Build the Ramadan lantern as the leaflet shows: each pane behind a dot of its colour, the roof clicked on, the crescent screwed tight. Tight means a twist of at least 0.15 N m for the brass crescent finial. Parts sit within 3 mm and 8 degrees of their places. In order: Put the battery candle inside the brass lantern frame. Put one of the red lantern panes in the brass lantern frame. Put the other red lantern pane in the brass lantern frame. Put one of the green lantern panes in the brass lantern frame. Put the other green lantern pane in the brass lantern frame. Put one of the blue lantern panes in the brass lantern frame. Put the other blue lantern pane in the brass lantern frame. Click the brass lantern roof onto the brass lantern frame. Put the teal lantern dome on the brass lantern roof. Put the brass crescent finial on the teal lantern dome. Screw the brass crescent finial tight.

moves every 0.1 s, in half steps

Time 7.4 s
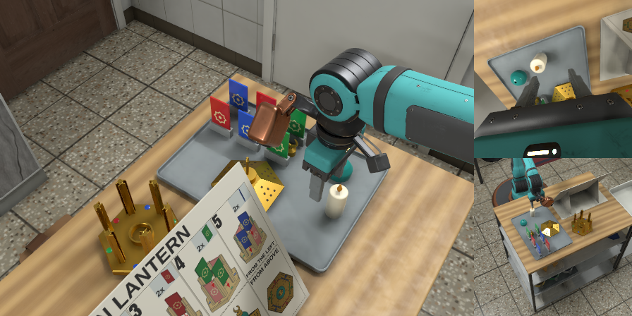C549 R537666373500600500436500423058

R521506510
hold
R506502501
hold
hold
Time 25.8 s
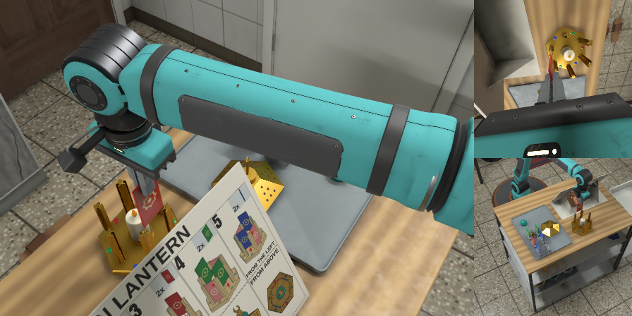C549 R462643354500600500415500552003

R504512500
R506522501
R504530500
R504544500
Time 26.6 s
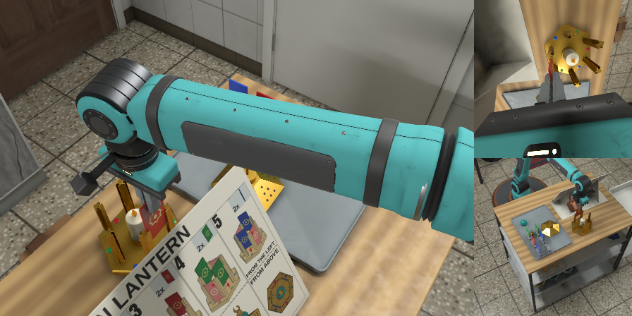C549 R462657355500600501415500552003

R502588498
R502568498
R502546498
R502524498
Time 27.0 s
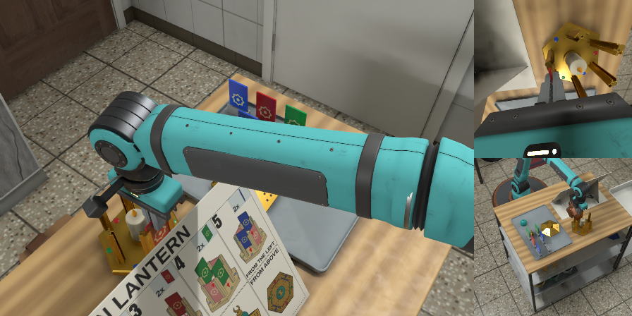C549 R462670355500600500415500552003

hold
hold
R502498498
hold
hold
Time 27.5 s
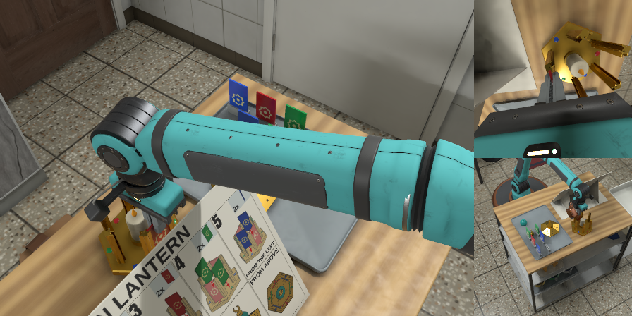C549 R462671355500600500415500552003

R502496498500500500519
hold
hold
hold
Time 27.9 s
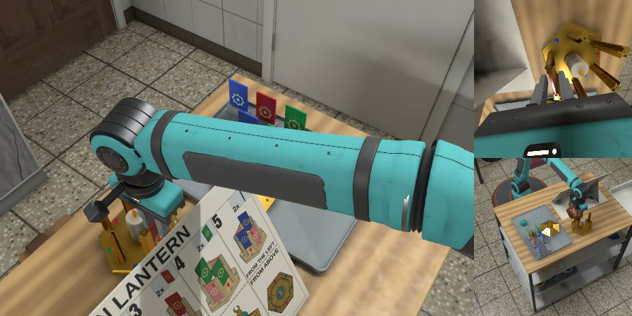C549 R462671354500600500415500552022

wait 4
R504496500
hold
hold
R504482500
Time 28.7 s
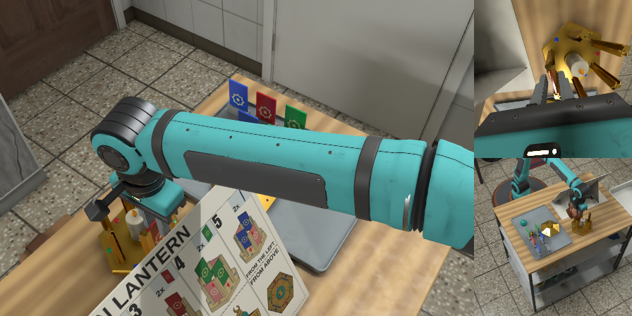C549 R462671355500600500415500552022

R504466500
R507450509500496500500
R516444522500490500500
R534450549500480500500
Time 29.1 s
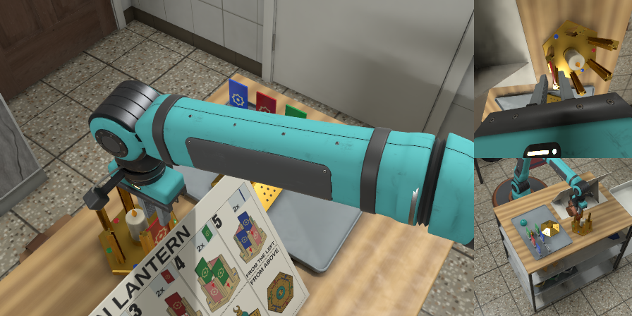C549 R464664357500600500413500550022

R549460577500468500508
R562470594500458500500
R565480602500452500500
R565486598500450500500
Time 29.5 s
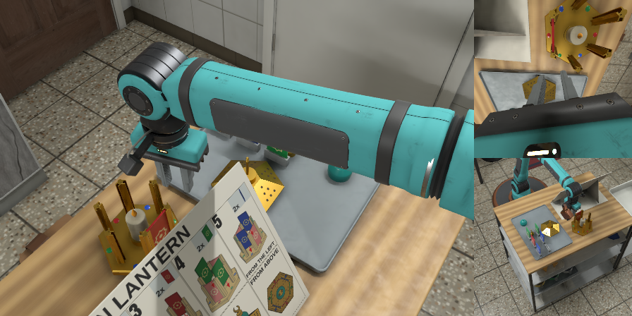C549 R472660371500600500404500529030

R562490594500448500500
R560492590500448500500
R556494588502448500500
R556496586502448500500
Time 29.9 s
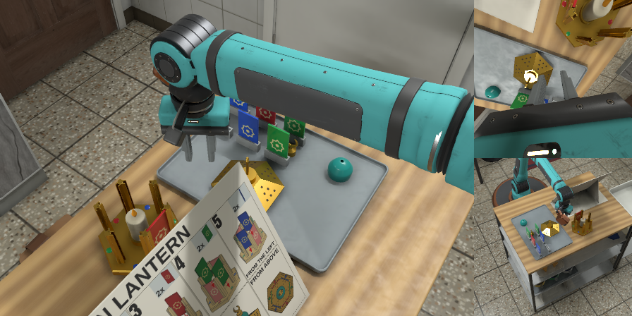C549 R481659386500600500400500500030

R554498583502448500500
R553498581500448500500
R553498581500448500500
R553498581500448500500
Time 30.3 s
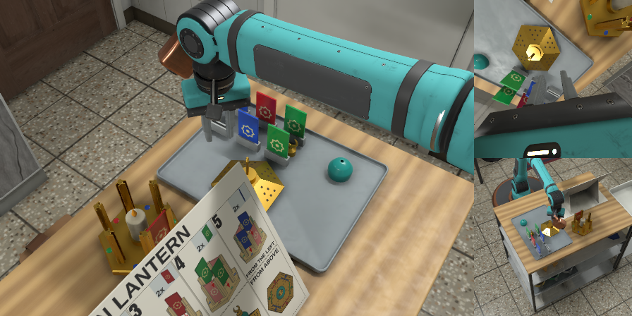C549 R489659399500600500404500472030

R555500581500448500500
R556500584500448500500
R558502586500448500500
R560502590502448500500
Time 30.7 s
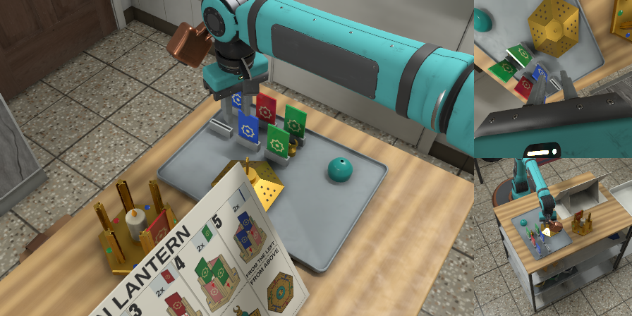C549 R498660412500600499416500445030

R561504596502448500500
R565510602502450500500
R567514605500452500500
R560518592500460500500
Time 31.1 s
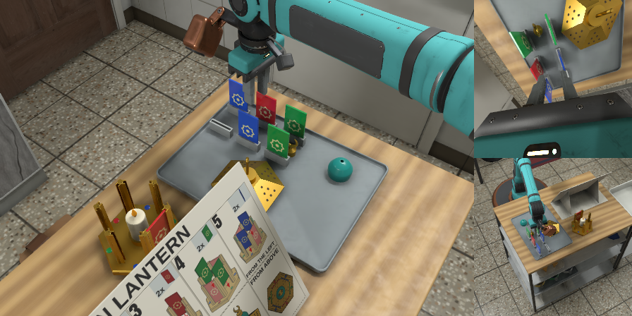C549 R508662428500600500434500425030

R548520571500470500500
R530520545
R518514524502490500500
hold
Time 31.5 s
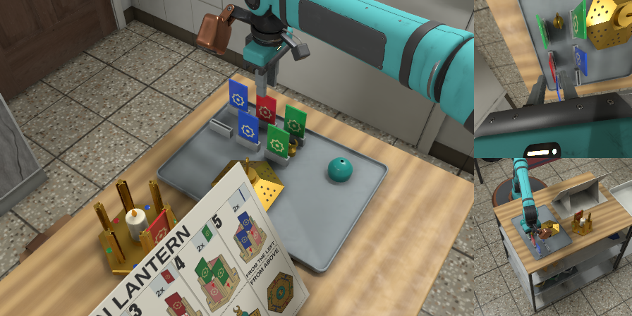C549 R512665436500600500443500418030

R504502502
hold
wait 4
R500498496
hold
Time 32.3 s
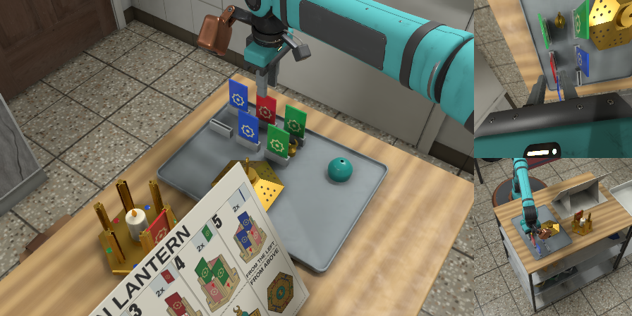C549 R512665436500600500443500418030

hold
R500498498
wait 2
R500506498
R500514498
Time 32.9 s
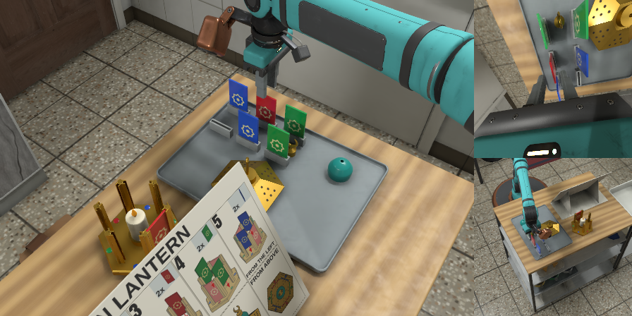C549 R512666436500600500443500418030

R500532498
R500542498
R500542498
R500534498
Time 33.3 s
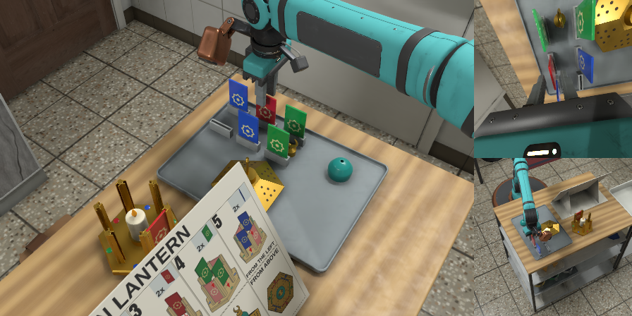C549 R512672436500600500443500418030

R502520498
hold
hold
R502498498500500500470
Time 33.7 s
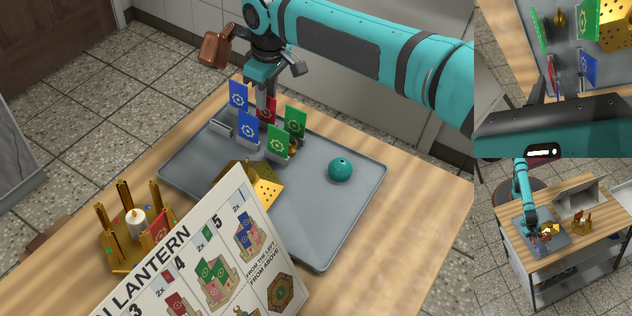C549 R512674436500600500443500418029

R500498498
hold
hold
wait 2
R502484500
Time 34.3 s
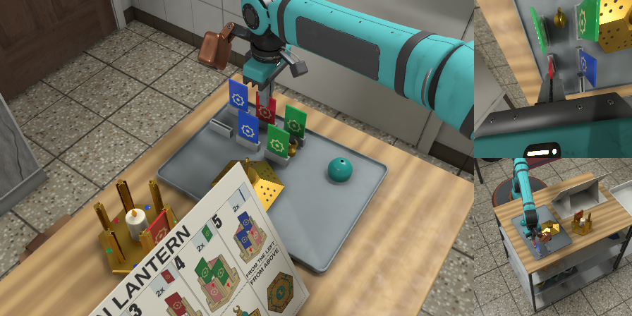C549 R512674436500600500443500418003

R500464500
R500428498500506500500
R497398494500512500500
R486376483500522500500
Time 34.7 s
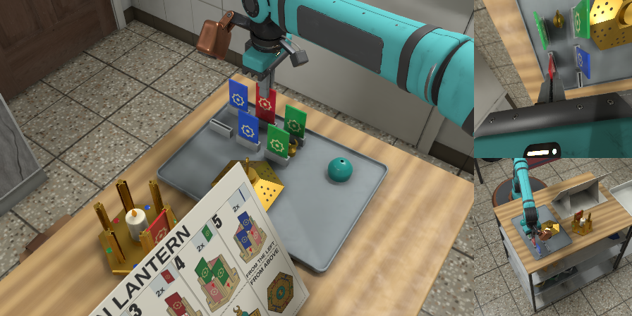C549 R512666436500600500441500419003

R471368469500532500500
R450380451500542500500
R432402433500548500500
R419432422500552500500
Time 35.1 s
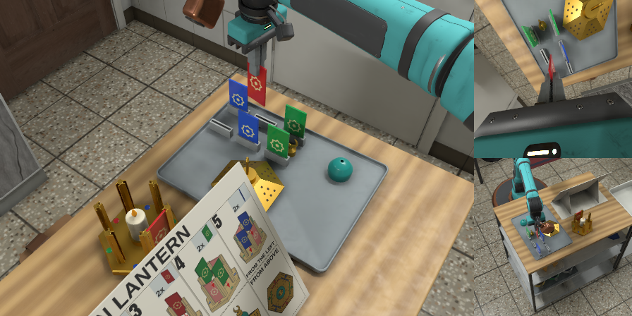C549 R505647430500600500426500433003

R413456418500552500500
R413474418500552500500
R413484418500552500500
R415488418500552502500
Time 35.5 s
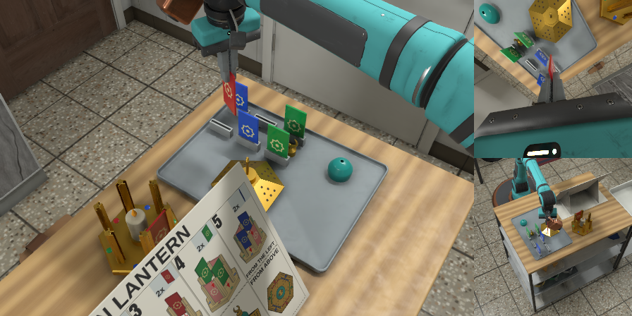C549 R491642417500600501410501457003

R417488420500552502500
R419490420500554502500
R419490422498554500500
R417490420498552500500
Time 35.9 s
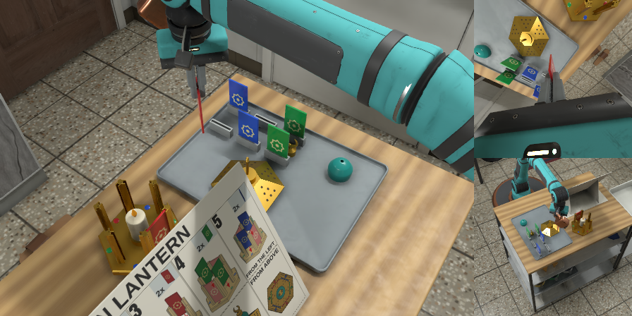C549 R478640404500600501401500485003

R417490420500552500500
R415488418500552502500
R413488416500552502500
R408488411500552502500
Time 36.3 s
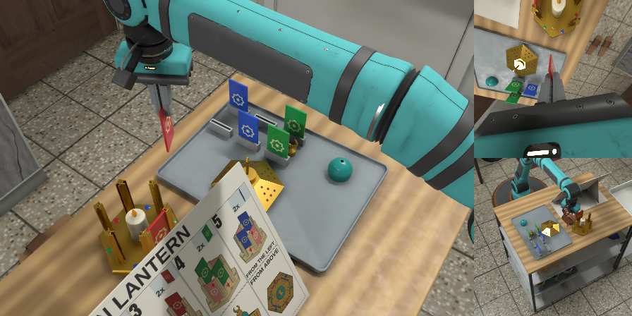C549 R464639391500600501401500514003

R404492409500552500500
R400494404500550500500
R400500404500546500500
R415512418498536500500
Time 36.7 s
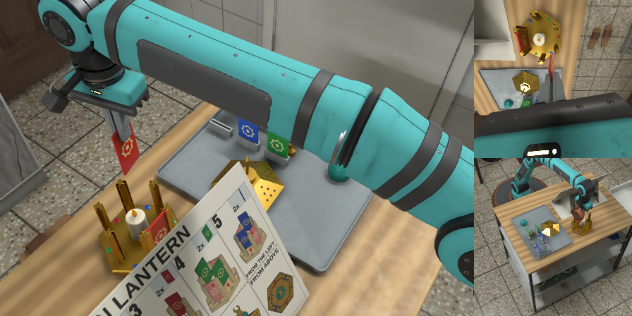C549 R448639377500600501409500541003

R438518438498526502500
R463520462498516502500
R484514480
hold
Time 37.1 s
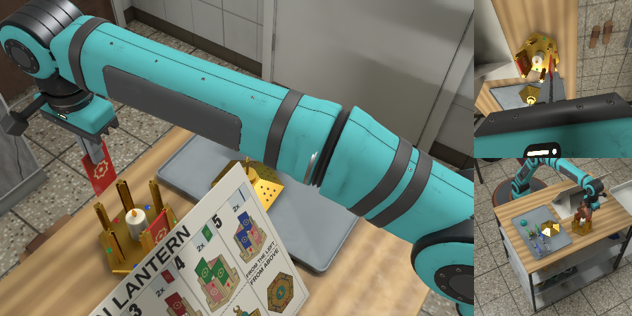C549 R439642369500600500414500552003

R500502496500502500500
hold
hold
hold
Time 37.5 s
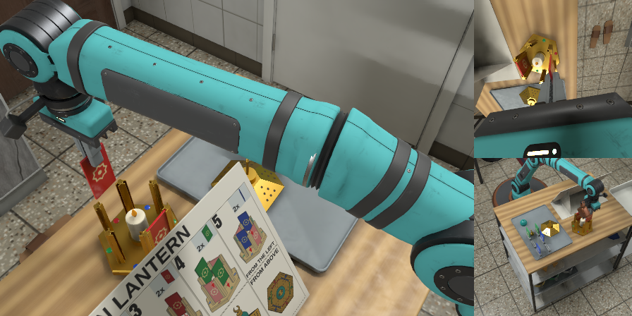C549 R439642368500600500415500552003

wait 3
R504496500
hold
hold
R504504500
R504514500
R504522500
R504530500
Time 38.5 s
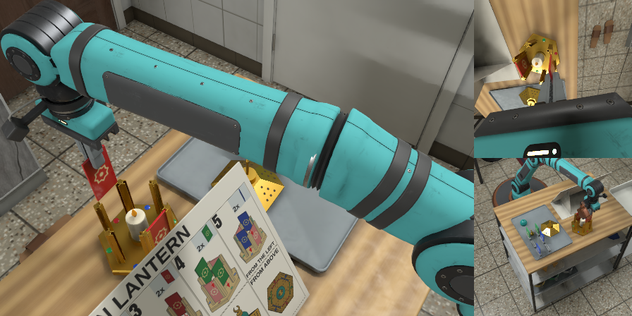C549 R439644369500600500415500552003

R504542500
R504556498
R504574498
R504588498
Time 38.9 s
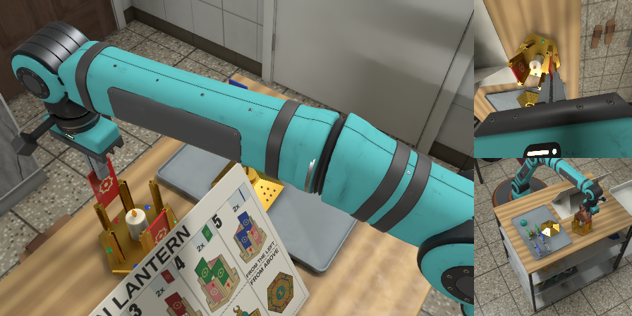C549 R439653369500600500415500552003

R502592500
R502588500
R502568500
R504546498
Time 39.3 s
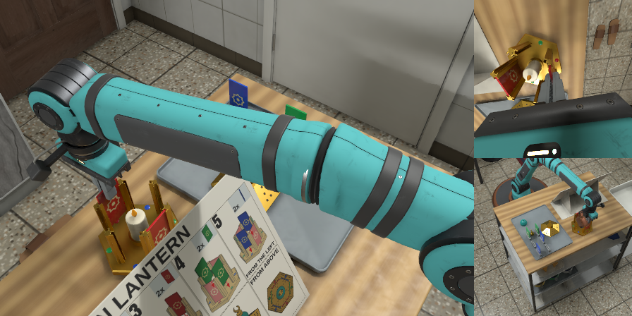C549 R439667369500600500415500552003

R504524498
hold
hold
hold
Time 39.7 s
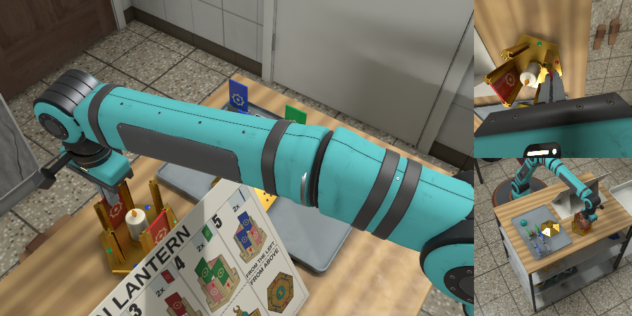C549 R440671369500600500415500552003

hold
R502496500500500500519
hold
hold
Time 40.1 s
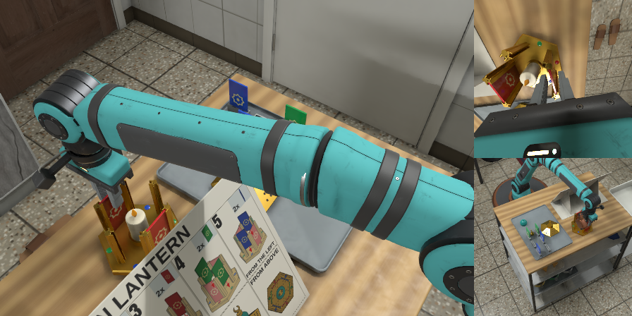C549 R439671369500600500415500552022

hold
hold
hold
hold
R504484498
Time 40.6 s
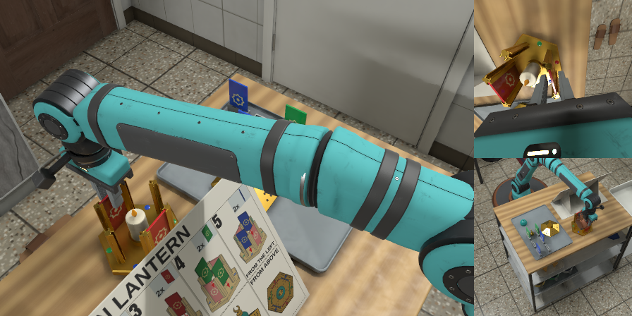C549 R439671369500600500415500552022

R504470498
R510454503500498500500
R519446510500494500500
R544450526500484500500
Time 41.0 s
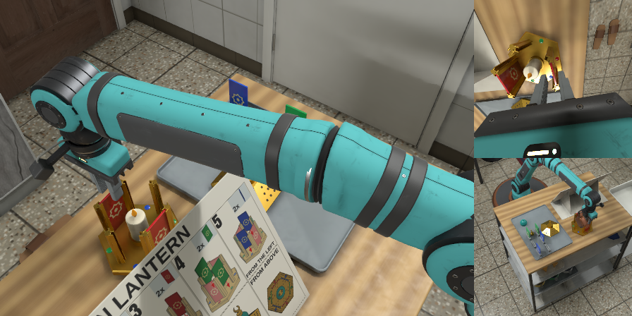C549 R441664370501600500414500551022

R570458543500474500508
R593470559500466502500
R606476566500458502500
R608484566500454500500
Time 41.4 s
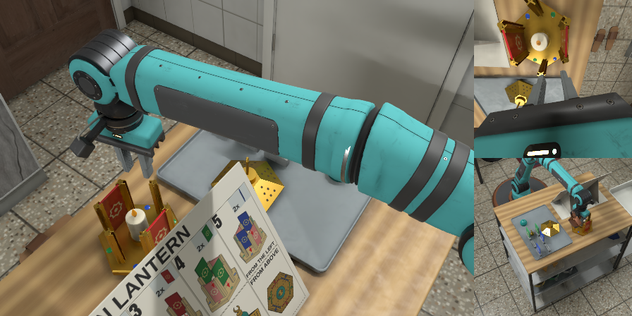C549 R455660379500600500406500533030

R605488564500452500500
R599494559500450500500
R595494557502450500500
R591496555502450500500
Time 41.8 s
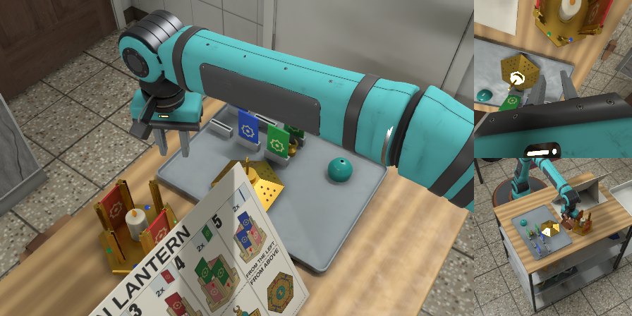C549 R470659388500600500400500506030

R589496555502450500500
R587496554500452500500
R585498554500452500500
R587496554500452500500
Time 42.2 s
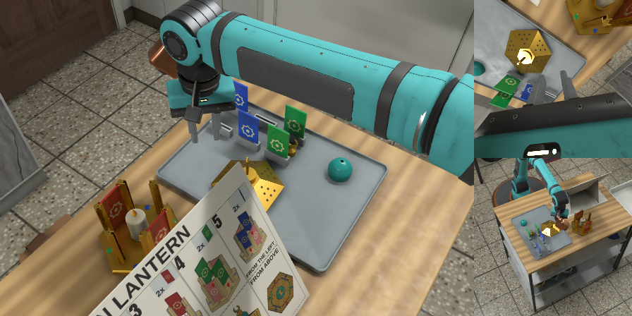C549 R483659397500600500402500479030

R588498552500450500500
R588500552500450500500
R589500555500450500500
R591502557500450500500
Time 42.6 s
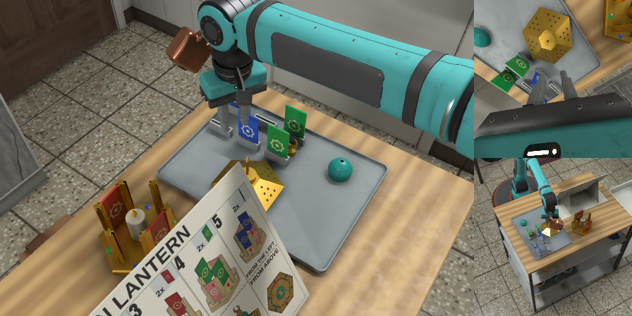C549 R497660406499600500412499453030

R593502559502450500500
R599504561502450500500
R605504564502452498500
R608508566500454498500
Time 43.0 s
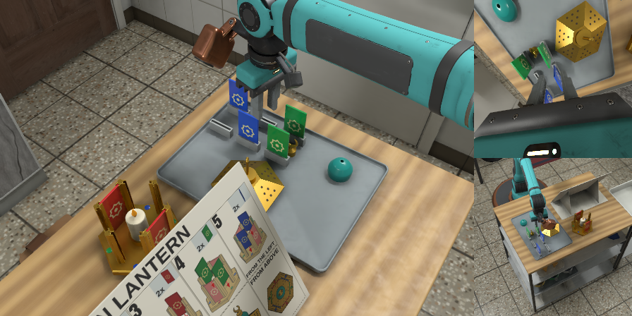C549 R513661416500600500428500431030

R606514566500458498500
R589520555500466500500
R569520541500476500500
R542516524
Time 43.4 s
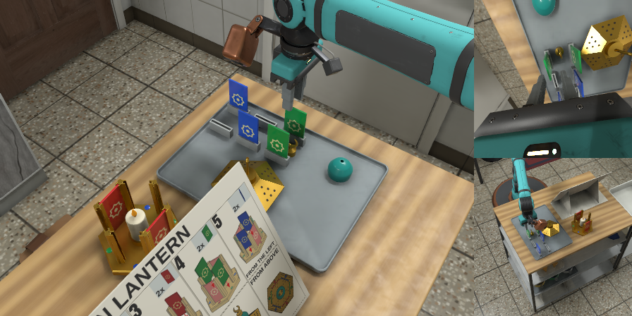C549 R526664424499600500441499419030

R523512512500492500500
hold
hold
hold
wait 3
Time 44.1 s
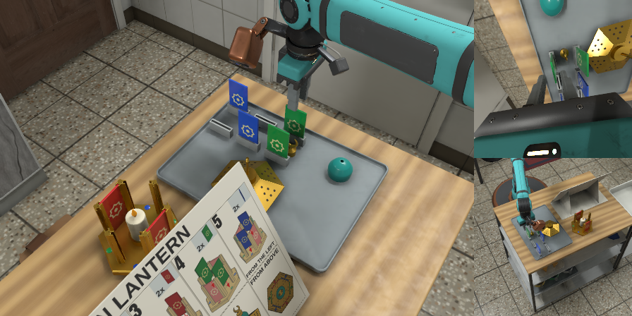C549 R528665426500600500443499418030

hold
R498498498
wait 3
R502498498
hold
hold
R500506498
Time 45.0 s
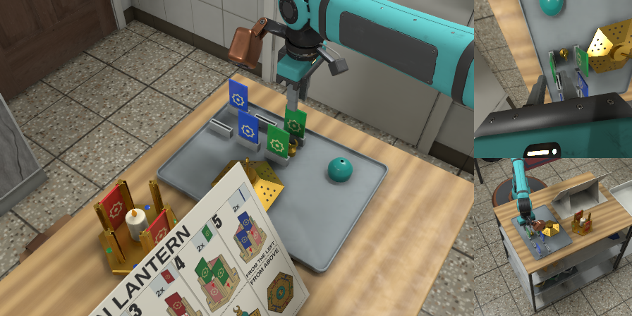C549 R528665425500600500443499418030

R500516498
R500532498
R500542498
R500542498
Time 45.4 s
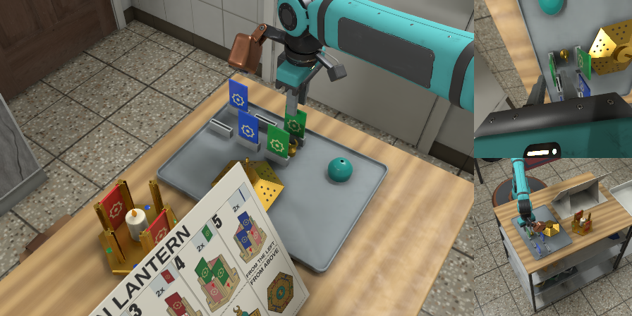C549 R528670425500600499443499418030

R500534498
R502520498
R502508498
hold
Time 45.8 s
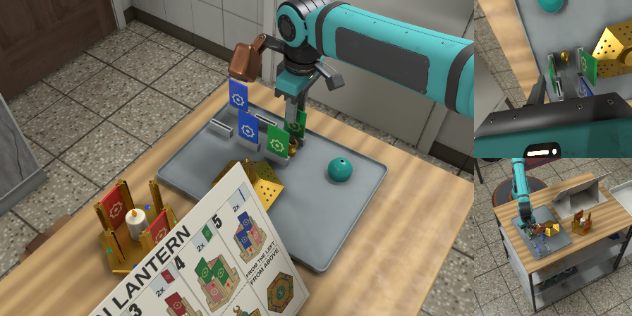C549 R528674425500600499443499418030

R502498498502500500470
R500498498
hold
hold
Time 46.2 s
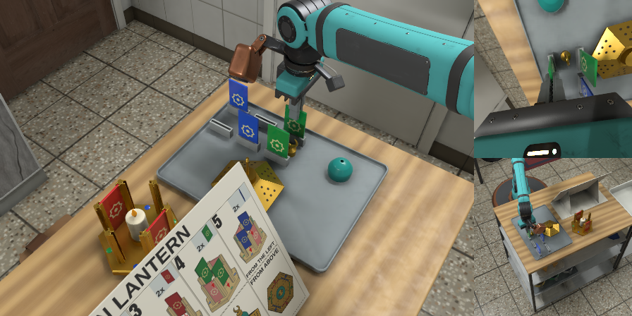C549 R528674425500600500443500418003

hold
hold
R502484498
R502468498
R500438498500502500500
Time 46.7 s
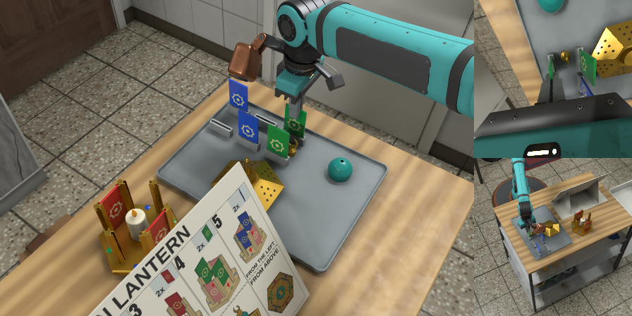C549 R528673425500600500443500418003

R497410494500504500500
R483390484500508500500
R467384469500510500500
R446392451500514500500
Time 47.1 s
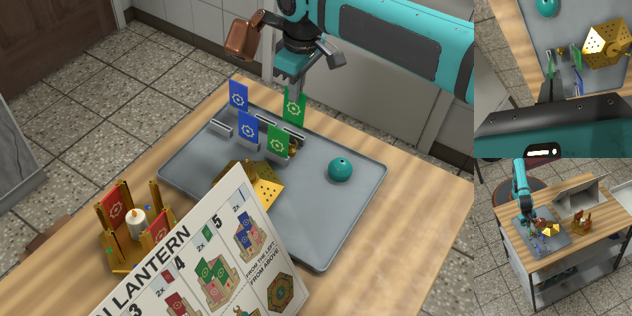C549 R525658423500600500441500420003

R428406433500516500500
R415424420500518500500
R406440413500520500500
R400454408498522500500
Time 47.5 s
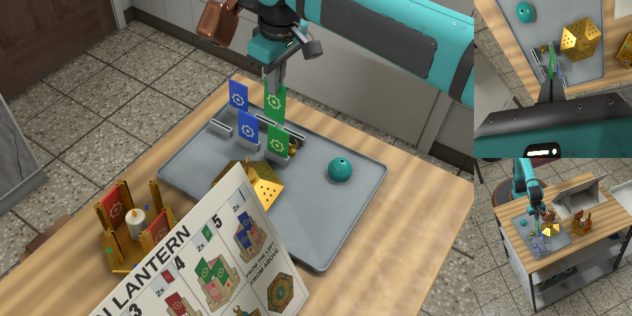C549 R513645412500600501433501426003

R396466406500524500500
R396474404500524502500
R394480404500524502500
R394486404500524502500
